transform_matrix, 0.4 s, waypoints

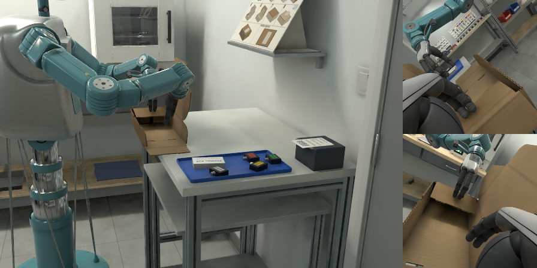R 461 -196 1021, -21 17 -96, 29 95 10, 65, tips 15 7 125, 21 87 126, 4 87 125. L 426 48 993, 1 -22 -98, -5 97 -22, 45, tips 15 -17 125, 21 -76 125, 5 -78 126. Base. Camera 226 -1705 1442, 22 93 -30, 97 -23 1
right matrix: -0.935 0.290 -0.206 0.461 0.259 0.952 0.165 -0.196 0.244 0.101 -0.964 1.021; gripper: 0.065; thumb: 0.015 0.007 0.125; index: 0.021 0.087 0.126; middle: 0.004 0.087 0.125
left matrix: -0.999 -0.053 0.012 0.426 -0.054 0.975 -0.217 0.048 -0.001 -0.218 -0.976 0.993; gripper: 0.045; thumb: 0.015 -0.017 0.125; index: 0.021 -0.076 0.125; middle: 0.005 -0.078 0.126
base: 0.000 0.000 0.000

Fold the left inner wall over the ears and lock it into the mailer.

right matrix: -1.000 -0.001 -0.012 0.448 -0.001 1.000 0.010 -0.133 0.012 0.010 -1.000 0.994; gripper: 0.066; middle: 0.004 0.087 0.126
left matrix: -0.999 -0.052 0.005 0.426 -0.052 0.976 -0.212 0.048 0.006 -0.212 -0.977 0.990; gripper: 0.046; thumb: 0.015 -0.017 0.124; index: 0.021 -0.077 0.125; middle: 0.004 -0.078 0.127
